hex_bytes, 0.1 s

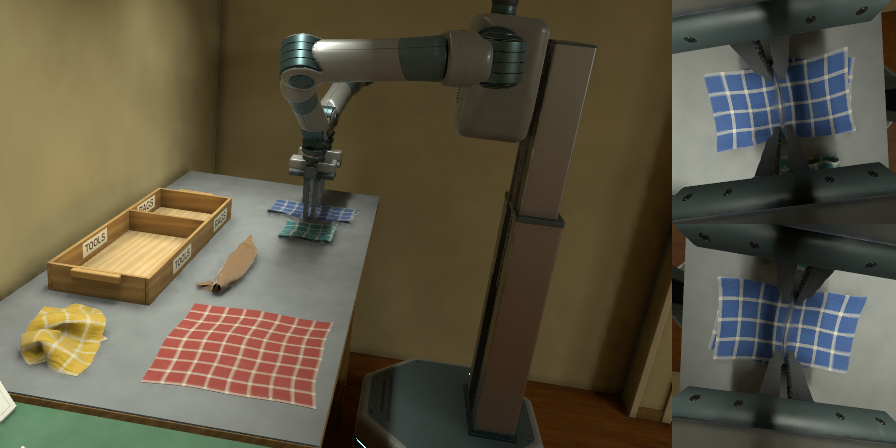R -4 589 1830, -1 100 -8, -99 0 14, 10. L -17 590 1724, 1 100 9, 99 0 -14, 11. Base. Camera 604, 3 34 94, 99 -10 0

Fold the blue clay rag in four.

7FE8097FF800800800F248017F6800800800800F04800800800
